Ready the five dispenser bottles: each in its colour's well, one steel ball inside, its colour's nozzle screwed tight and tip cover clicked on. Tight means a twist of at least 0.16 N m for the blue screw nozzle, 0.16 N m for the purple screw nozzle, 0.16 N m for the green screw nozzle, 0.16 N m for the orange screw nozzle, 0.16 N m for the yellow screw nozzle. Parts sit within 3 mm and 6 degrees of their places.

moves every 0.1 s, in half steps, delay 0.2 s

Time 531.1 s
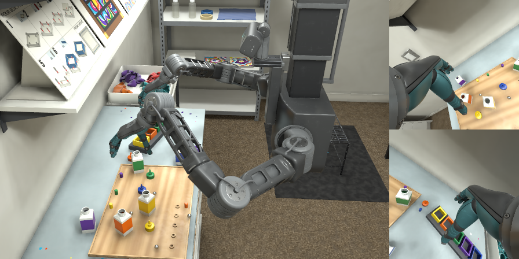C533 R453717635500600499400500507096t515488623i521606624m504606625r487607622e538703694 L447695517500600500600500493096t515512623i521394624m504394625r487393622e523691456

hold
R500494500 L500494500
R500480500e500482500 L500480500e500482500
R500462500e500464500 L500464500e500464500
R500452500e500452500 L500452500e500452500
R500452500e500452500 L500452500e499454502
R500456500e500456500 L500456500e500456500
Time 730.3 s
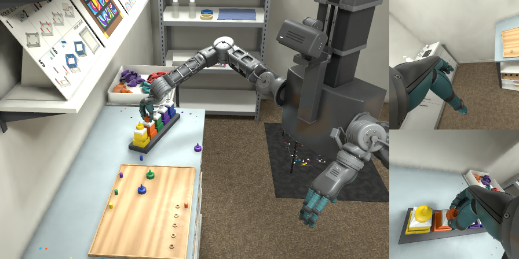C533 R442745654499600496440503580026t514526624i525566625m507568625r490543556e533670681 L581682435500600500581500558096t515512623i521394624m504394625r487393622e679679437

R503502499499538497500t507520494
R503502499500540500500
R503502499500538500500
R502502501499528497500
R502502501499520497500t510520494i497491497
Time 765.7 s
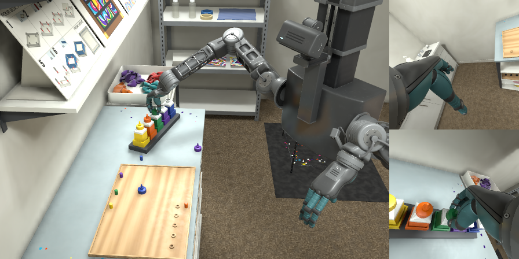C533 R449744670502600498429503570027t514525624i524566625m507568625r490542556e545660686 L581682435500600500581500558096t515512623i521394624m504394625r487393622e679679437

R501500498500522500500
R501500498501534498500
R501500498501538498500
R500500500499538497500
R500500500499538497500
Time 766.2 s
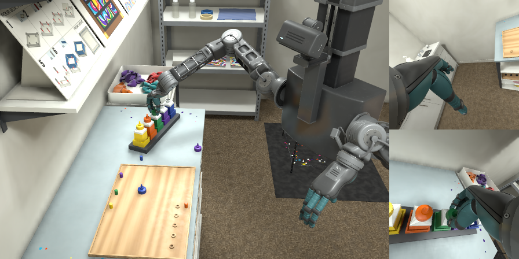C533 R449744670501600498439503579026t516526624i525566625m506567625r490543556e543662685 L581682435500600500581500558096t515512623i521394624m504394625r487393622e679679437

R502500501501540498500
R503502499501540498500
R500502500501538498500
R500502500501538498500
R503502499500538500500t508519494
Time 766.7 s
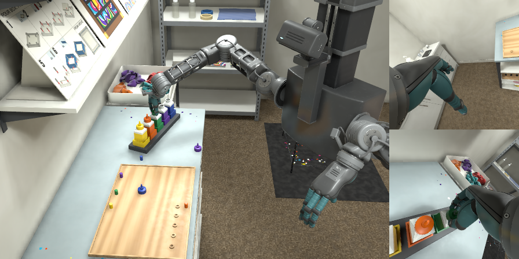C533 R449744670502600497470503595026t513526624i525566625m506568626r490543556e536668683 L581682435500600500581500558096t515512623i521394624m504394625r487393622e679679437

R503502499498540499500
R503502499499534497500
R501502498501524498500t511519494i497492497
R501500498501516498500
R501500498500514500500
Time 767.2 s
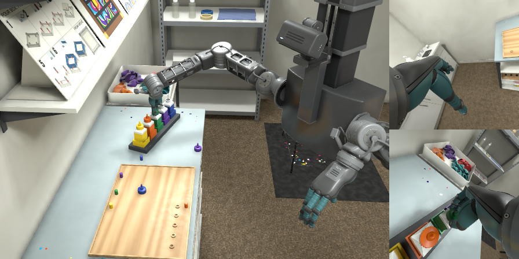C533 R449745670501600497502503600025t511526624i525565625m506568626r490543556e531675680 L581682435500600500581500558096t515512623i521394624m504394625r487393622e679679437

R502500501498514499500
R500500500500498500500
Rt512520495
hold
hold
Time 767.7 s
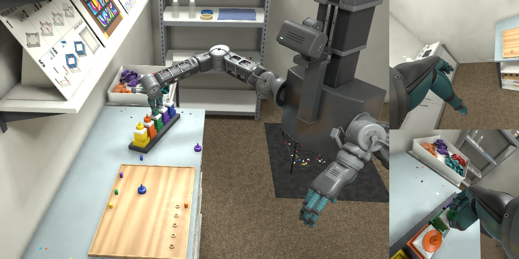C533 R449745670501600497510503599026t511526624i525565624m506568626r490543556e529677679 L581682435500600500581500558096t515512623i521394624m504394625r487393622e679679437

hold
Rt509515496i498493498m499491496
R500498500t503505499i499498500m500497499
Rt500499500i500501500m500501500
R501492498t500497500i500503500m500503500
R503472499t500495500i500505500m500505500
R503446499500498500500t502488500i500513500m500512499r500498504
R509430493500488500500t502491500i499510500m500509499r500499505
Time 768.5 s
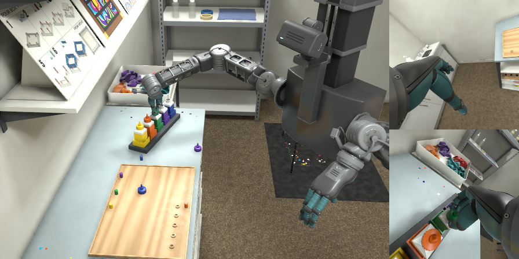C533 R449744670501600497508502600030t512524624i525568625m506570626r490543556e529677679 L581682435500600500581500558096t515512623i521394624m504394625r487393622e679679437

R520428484500476500500t502495500i499506500m500504500r500499506
R527448481500468500500r500499506
R531472478500464500500t501500500
R533492477500464500500r500499503
R534500475499464502500
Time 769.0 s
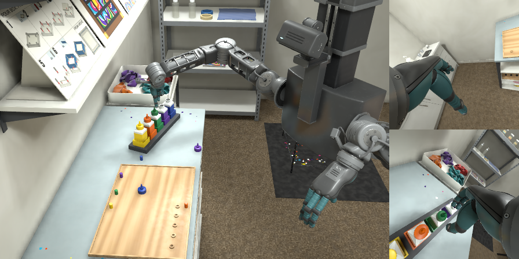C533 R453729667501600498494502600050t514514624i524579625m506580625r490541563e536669683 L581682435500600500581500558096t515512623i521394624m504394625r487393622e679679437

R534504475499462502500
R533508477500462500500
R532512476498462499500
R532514476498464499500
R533516477500464500500
